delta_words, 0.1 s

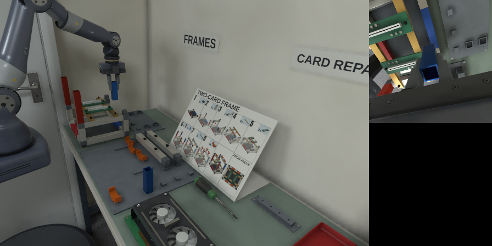R -332 331 1124, -1 100 -1, 82 1 57, 25. Base. Camera 547, 2 41 91, 100 -5 0

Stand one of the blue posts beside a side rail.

R left 28 away 46 tipaway 0 close 25
